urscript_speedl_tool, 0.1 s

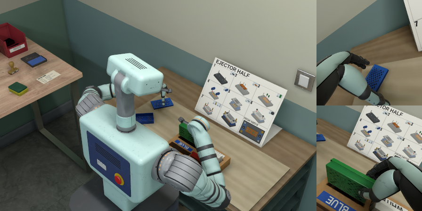R 149 1227 1344, -31 90 30, 69 0 72, 18, tips 13 23 104, 17 54 105, 3 54 105. L 16 1250 1642, 18 98 4, -16 7 -98, 81, tips 13 10 103, 18 -88 105, 3 -88 105. Base. Camera 1353, -1 62 78, 100 2 0

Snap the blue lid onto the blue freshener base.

speedl(in_tool([0.000, 0.000, 0.000, 0.00, 0.00, 0.00]), a=5) # right
rq_move(244) # right
set_thumb([0.000, 0.000, 0.000]) # right
set_index([0.000, 0.000, 0.000]) # right
set_middle([0.000, 0.000, 0.000]) # right
speedl(in_tool([-0.035, -0.090, 0.045, -0.08, -0.26, -0.65]), a=5) # left
rq_move(1) # left
set_thumb([0.000, 0.000, 0.000]) # left
set_index([0.000, 0.000, 0.000]) # left
set_middle([0.000, 0.000, 0.000]) # left
set_base([0.000, 0.000, 0.00])
